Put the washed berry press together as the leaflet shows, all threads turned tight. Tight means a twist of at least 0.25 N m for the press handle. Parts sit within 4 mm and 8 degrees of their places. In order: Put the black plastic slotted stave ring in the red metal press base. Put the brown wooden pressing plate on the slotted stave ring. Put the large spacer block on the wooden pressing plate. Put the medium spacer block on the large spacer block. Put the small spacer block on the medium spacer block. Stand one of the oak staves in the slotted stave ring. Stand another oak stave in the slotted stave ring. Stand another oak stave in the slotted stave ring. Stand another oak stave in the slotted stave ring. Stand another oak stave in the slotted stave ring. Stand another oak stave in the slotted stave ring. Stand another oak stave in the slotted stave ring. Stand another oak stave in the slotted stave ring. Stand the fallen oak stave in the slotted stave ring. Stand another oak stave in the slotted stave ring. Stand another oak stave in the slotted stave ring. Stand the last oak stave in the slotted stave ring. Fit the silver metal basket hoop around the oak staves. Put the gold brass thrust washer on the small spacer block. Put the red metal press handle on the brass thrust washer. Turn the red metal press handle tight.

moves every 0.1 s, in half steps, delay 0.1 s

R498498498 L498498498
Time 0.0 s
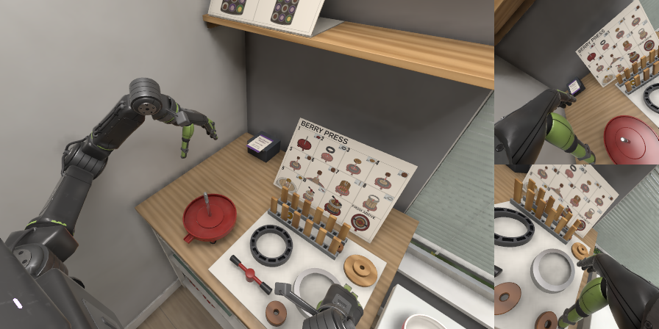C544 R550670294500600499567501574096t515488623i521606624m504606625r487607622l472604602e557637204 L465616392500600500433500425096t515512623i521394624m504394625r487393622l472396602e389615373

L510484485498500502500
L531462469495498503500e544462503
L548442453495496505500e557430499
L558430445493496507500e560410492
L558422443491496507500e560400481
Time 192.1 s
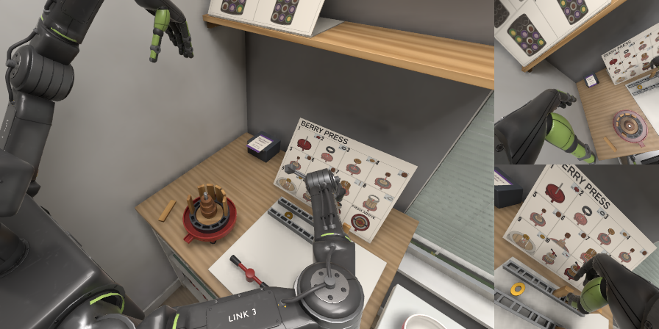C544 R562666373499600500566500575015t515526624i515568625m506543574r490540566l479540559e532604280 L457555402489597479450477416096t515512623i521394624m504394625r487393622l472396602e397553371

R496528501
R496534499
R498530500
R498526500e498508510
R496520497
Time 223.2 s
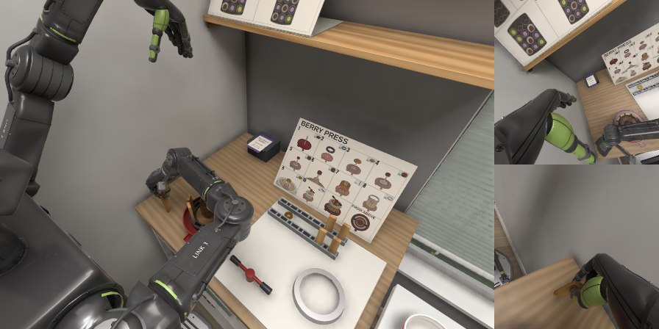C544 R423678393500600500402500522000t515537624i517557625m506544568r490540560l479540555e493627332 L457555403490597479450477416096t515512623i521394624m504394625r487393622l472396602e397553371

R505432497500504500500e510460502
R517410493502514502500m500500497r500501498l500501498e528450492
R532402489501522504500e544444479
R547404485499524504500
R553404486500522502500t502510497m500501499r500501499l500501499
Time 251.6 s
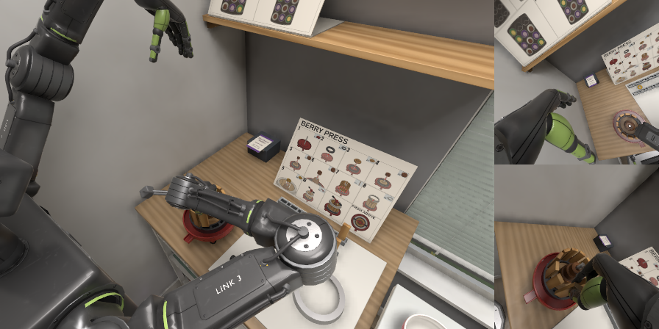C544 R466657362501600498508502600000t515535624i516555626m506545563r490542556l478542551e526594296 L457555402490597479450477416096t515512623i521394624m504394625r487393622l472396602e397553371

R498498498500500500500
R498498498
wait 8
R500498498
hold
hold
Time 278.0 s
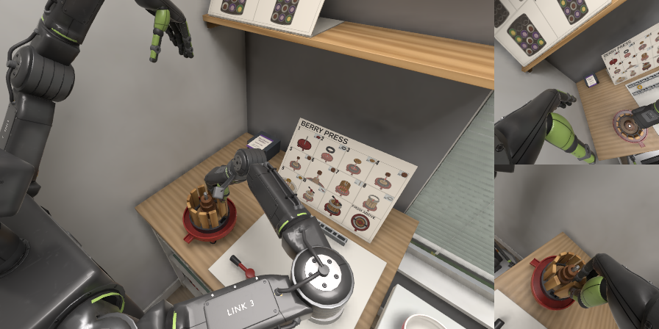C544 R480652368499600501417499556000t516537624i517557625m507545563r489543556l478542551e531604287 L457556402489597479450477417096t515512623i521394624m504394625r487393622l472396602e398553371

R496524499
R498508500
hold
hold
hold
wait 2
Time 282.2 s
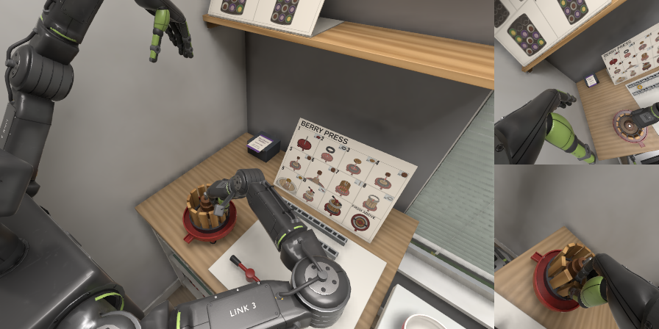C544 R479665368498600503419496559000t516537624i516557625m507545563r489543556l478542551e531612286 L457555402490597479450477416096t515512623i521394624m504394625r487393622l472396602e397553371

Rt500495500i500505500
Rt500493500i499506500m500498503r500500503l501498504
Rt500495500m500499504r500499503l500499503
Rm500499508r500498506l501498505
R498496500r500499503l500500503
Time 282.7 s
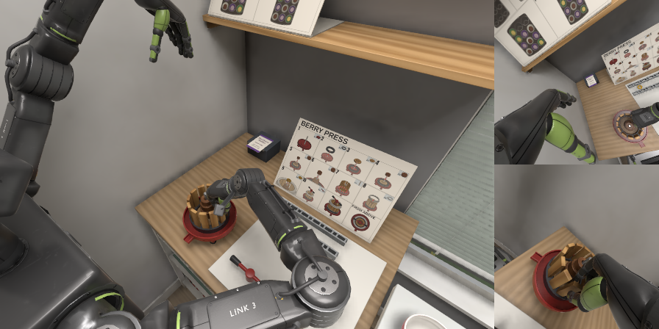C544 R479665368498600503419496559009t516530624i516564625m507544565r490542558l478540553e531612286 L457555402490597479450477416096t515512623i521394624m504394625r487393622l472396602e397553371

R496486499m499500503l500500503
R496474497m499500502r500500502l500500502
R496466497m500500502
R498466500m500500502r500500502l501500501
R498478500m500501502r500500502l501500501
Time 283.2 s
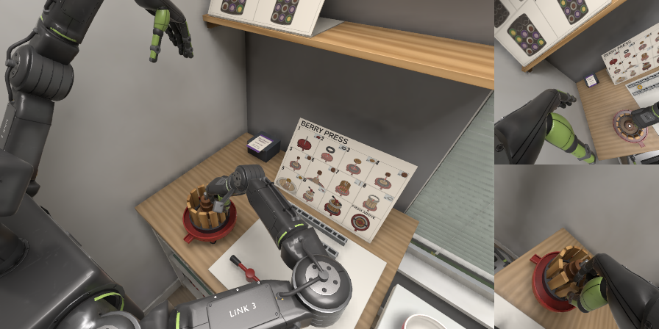C544 R479662368498600503419496559010t516529624i515565626m506543572r490541563l478540558e531610286 L457555402490597479450477416096t515512623i521394624m504394625r487393622l472396602e397553371

Rr500500502
Rm500500501l500500501
R498498500r500500501l500499501
Rt499500500
Rt499496501i500506501m500500504
Rt499484502i500519502m499504521
Rt500472501i503527501m498525542
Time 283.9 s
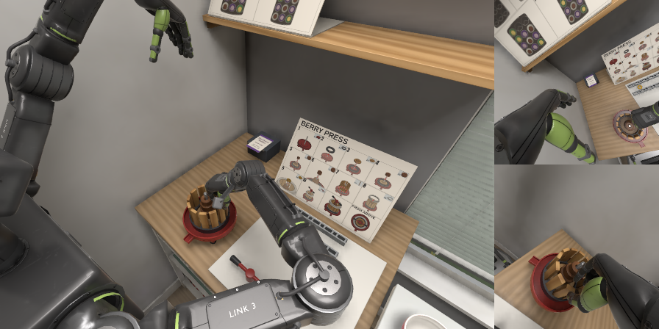C544 R479658368498600503419496559012t515528625i515567626m506543575r490541566l478539560e531609286 L457555402490597479450477416096t515512623i521394624m504394625r487393622l472396602e397553371

Rt501469498i507530498m497553543
Rt501475497m501554526
Ri505512497
Ri503510497m502516500
R492496499500500500500i503510497m502511499
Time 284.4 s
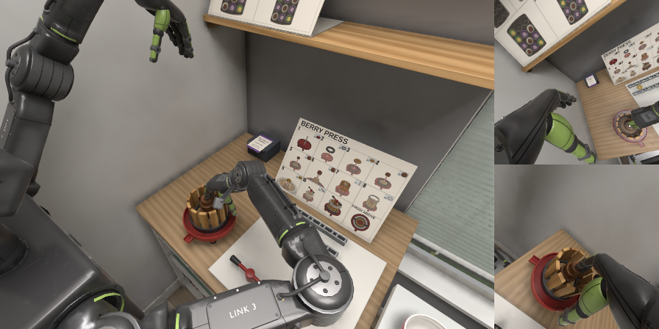C544 R480658368498600503419496559094t515489624i522599626m504598626r490541566l478539560e531609286 L457555402489597479450477416096t515512623i521394624m504394625r487393622l472396602e397553371

Ri502510497m502508499
R492494499500502498500t500505501i500498500m502497499
R497476483504510490500t500516501i498488500m502490499
R504456462507520481500i498487501m502489500e507452457
R516454440508524477500t499511500i499489500m501488500e509448435
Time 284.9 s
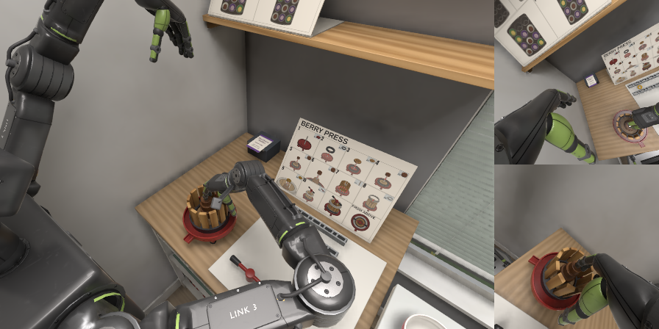C544 R480657367501600504422498562089t516495625i525598626m506600625r490541566l478539560e532607284 L457555403490597479450477416096t515512623i521394624m504394625r487393622l472396602e397553371

R526462425506526477500t499512500i500489500m500488500
R538472417506526477500t500514500i500490500m500488500
R547478412504526476500t500512500i500489500m500488500
R553486411501524480500t500509500i500489500m500488500
R558492414501522484500t500501500i500498500m500498500
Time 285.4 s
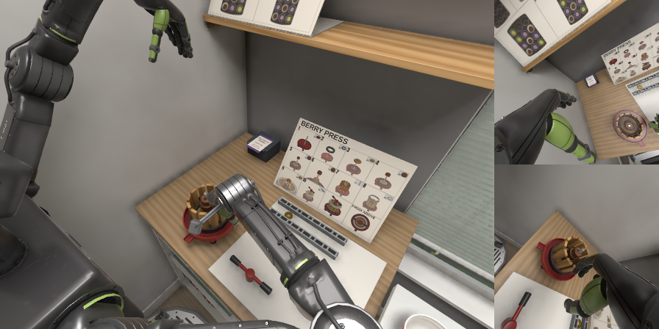C544 R490648347524597507440509579049t515516625i524580626m506581625r490541566l478539560e533598262 L457555402489597479450477416096t515512623i521394624m504394625r487393622l472396602e398553371

R566498419500518488500t501507499i500497499m500497499r500500498l501501498
R571504424501516492500t500499500i500498500m500499500r500500501l501500500
R579512436503514496500t500503499i500495499m500496499r501500500l500500499
R588522447502510502500t499500500i500498500m500497500r500500501l500500501
R593530462503506509500t500504500m500499500
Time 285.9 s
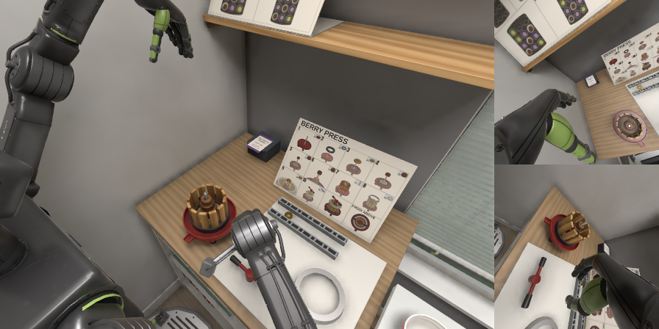C544 R509648326533594505455512589037t515521624i524572625m506574625r490541565l479539559e528607233 L457555402490597479450477416096t515512623i521394624m504394625r487393622l472396602e398553371

R595538477506500515500t500498501i500501501m500501501
R592548495508496524500t500499500m500500501
R586556510507492530500m500499500
R572558520505486531500
R559558524505482529500e529494559
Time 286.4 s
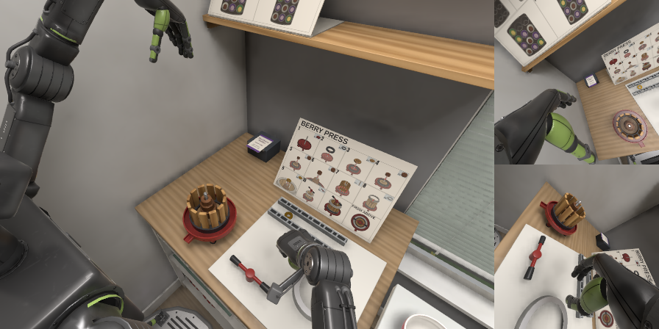C544 R533660322515598510453499588036t515522624i524572626m506572626r490541566l479539560e524611224 L457555402490597479450477416096t515512623i521394624m504394625r487393622l472396602e398553371

R543556523506484527500e530496566 Le500500502
R527554519506486523500
R513550510504490515500
R502542502
R496522497
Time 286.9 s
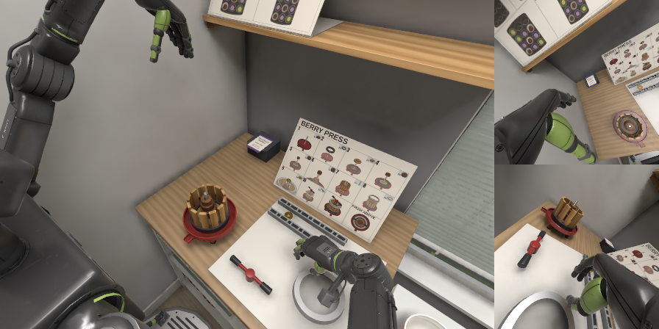C544 R544676327490598514444483581035t515522624i524572626m506572625r490541566l479539560e531612240 L457556403490597479450477416096t515512623i521394624m504394625r487393622l472396602e397553371

hold
hold
R498498502
hold
hold
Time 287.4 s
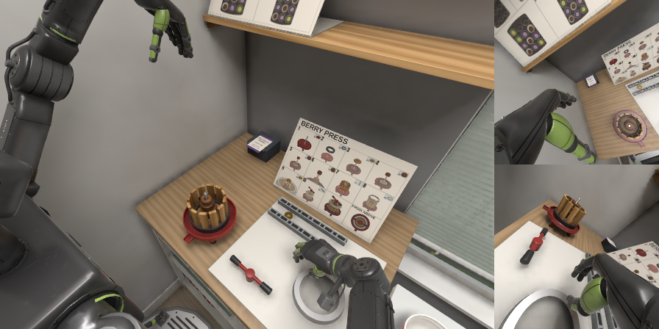C544 R544679327490598514444482581035t515522624i524572626m506572625r490541566l479539560e531613241 L457555402490597479450477416096t515512623i521394624m504394625r487393622l472396602e397553371

hold
hold
R497518495
R495538495
R495546495
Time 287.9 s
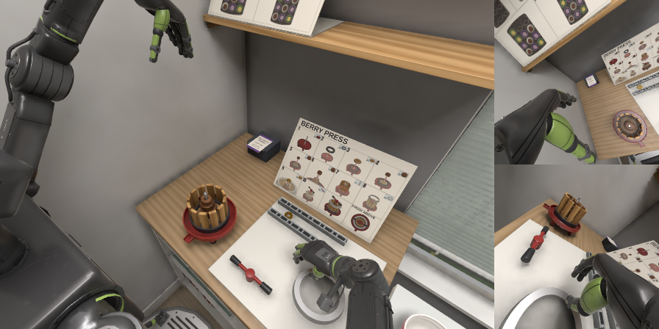C544 R544683327490598514444483581035t515522624i524572626m506572625r490541566l479539560e531613241 L457555402490597479450477416096t515512623i521394624m504394625r487393622l472396602e397553371

R496544497
R498538498
R496528499
R496514499500500500500
hold
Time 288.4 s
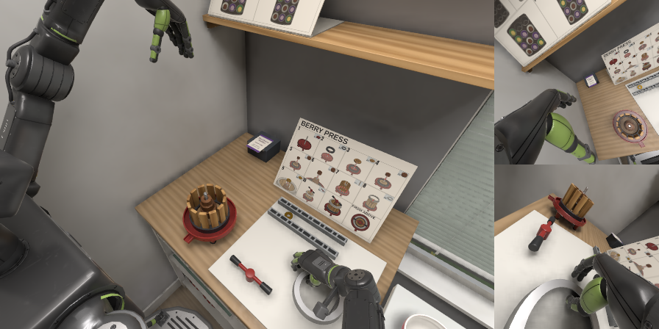C544 R543693326490598514444483581035t515522624i524572626m506572625r490541566l479539560e531617243 L457555402489597479450477416096t515512623i521394624m504394625r487393622l472396602e397553371

hold
Rt500504500i500493499m500495500
R498496500
Rt500504500i500494500m500495500
Rt500504500i500496500m500495500
Ri500496500m500495500
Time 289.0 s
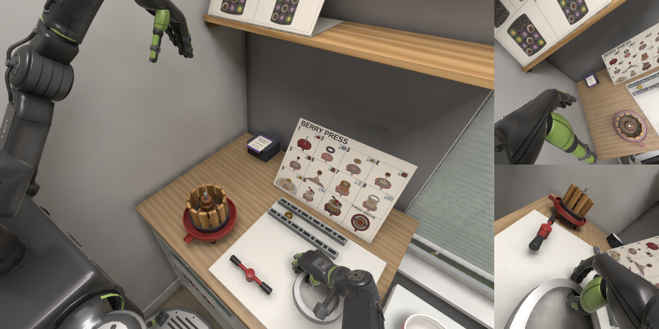C544 R543693326490598514444482581026t515526624i524566625m506567625r490541566l479539560e532617244 L457555402490597479450477416096t515512623i521394624m504394625r487393622l472396602e397553371

Rt500503500i500495500m500495500
Rt500504500i500495500m500495500
Rt500504500i500495500m500495500
Rt500504500i500495500m500495500
Rt500504500i500495500m500495500
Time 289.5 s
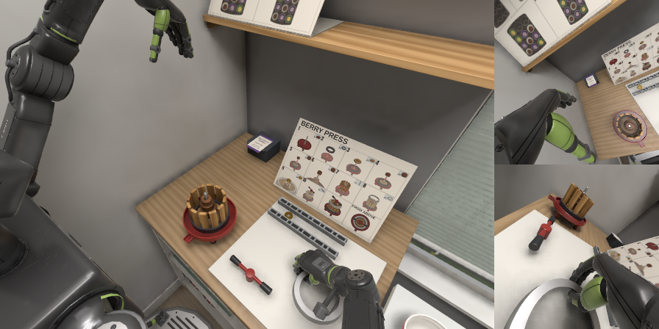C544 R543693326490598514444482581014t515530624i524559625m506560625r490541566l479539560e532617244 L457555402489597479450477416096t515512623i521394624m504394625r487393622l472396602e397553371

Rt500501500i500499500m500499500
Rt500505499i499498499m500498499l500500499
Rt501509497i499496498m499496497r500500497l500500497
Rt501512496i499495498m499495497l501500497
Rr500500497
Rt501511497i499494498m500494498r500500497l501501498
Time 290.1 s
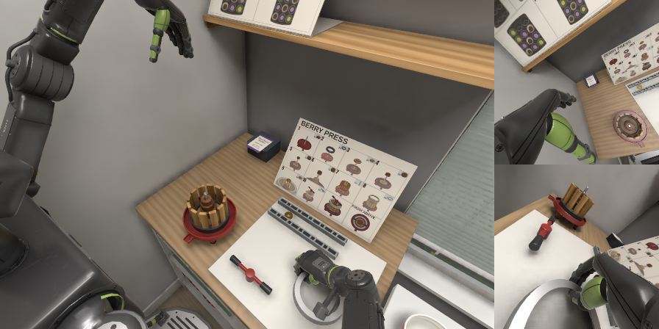C544 R543693326490598514444482581008t515533624i524556625m506556625r490541564l478539558e532617244 L457555402489597479450477416096t515512623i521394624m504394625r487393622l472396602e397553371

Rl501501498
Rr500500497l500500498
Rm500495498l500500498
Rr500501497l500500498
hold
R498478500r500501498l500501498
R498446500e500478490
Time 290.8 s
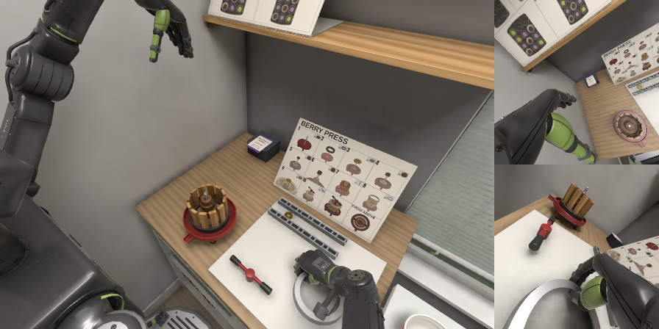C544 R543693326490598514444482581007t515533624i524555625m507556625r490541558l479540553e532617244 L457555402489597479450477416096t515512623i521394624m504394625r487393622l472396602e397553371

R489420506498498498500
R471410516496498497500i498495498r500501499l500501499
R450418530494496497500
R432432544492496497500
R420446554492496499500
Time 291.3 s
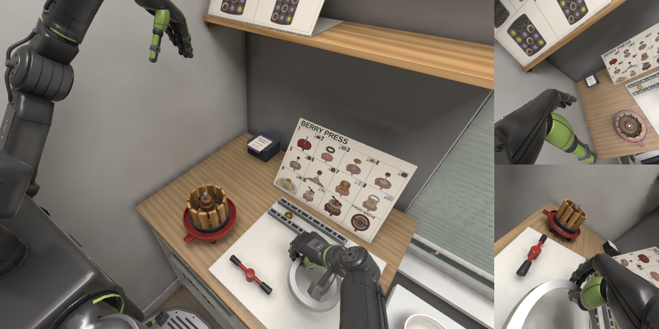C544 R536673331491599512442485580008t515532624i523555625m507555625r490542556l478542551e531611240 L457555402489597479450477416096t515512623i521394624m504394625r487393622l472396602e397553371

R416452557494496499500e509476542
R416456557e509474544
R414458557496498497500e508474550
R412460557e507474556
R414460557498496500500e504468563
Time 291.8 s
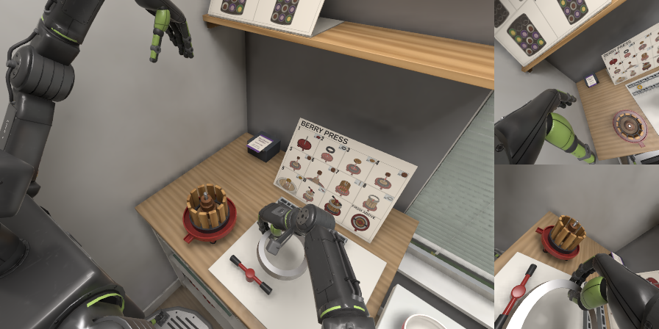C544 R514662346492599506440490579008t515533624i523555625m507555625r490542556l478542551e533605251 L457555402489597479450477417096t515512623i521394624m504394625r487393622l472396602e397553371

R414462557 Le502500500
R413464559500498500500
R413464561500498500500
R413468559
R413466559502498500500t501513496i500496499m499496498r499501499
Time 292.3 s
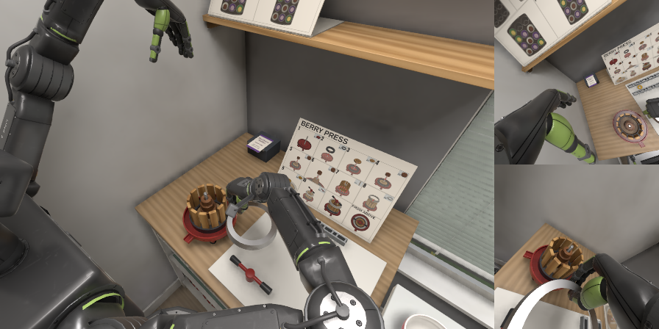C544 R494654361492600505438491578008t515533624i523555625m507555625r490542556l478542551e533596270 L457555402490597479450477416096t515512623i521394624m504394625r487393622l472396602e397553371

R413466559e475464581
R415468559504498501500e468464582
R415470559504498501500e465472581
R420472558506498501500e463478575
R427476553506498503500e463482567
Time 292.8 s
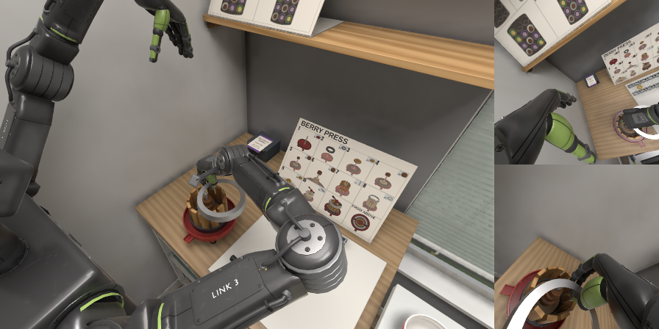C544 R469645379491599507436489576007t515534624i524556625m506556625r489543556l478542551e526587291 L457555402489597479450477416096t515512623i521394624m504394625r487393622l472396602e397553371

R436482546508498503500t500511497i499495498
R448492536508498503500
R466508523508500503500
R484528510
R496530499
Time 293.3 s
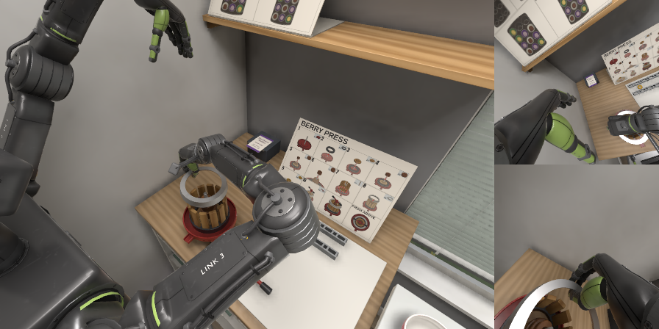C544 R456644390488598513436482575007t515534624i524555625m506556625r489543556l478542551e518585304 L457555403490597479450477416096t515512623i521394624m504394625r487393622l472396602e397553371

R501516496
hold
hold
hold
hold
hold
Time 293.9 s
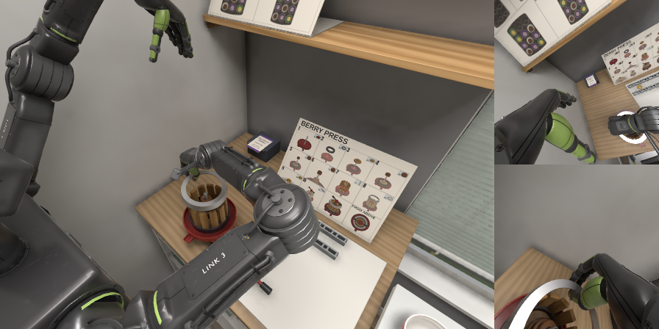C544 R456648390488598513436482575007t515534624i524555625m506556625r489543556l478542551e518587305 L457555402490597479450477416096t515512623i521394624m504394625r487393622l472396602e397553371

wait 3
R496510499495500493500
R494522499492500489500
R494524499490500488500e478488525
R496522499490500488500
R496520499
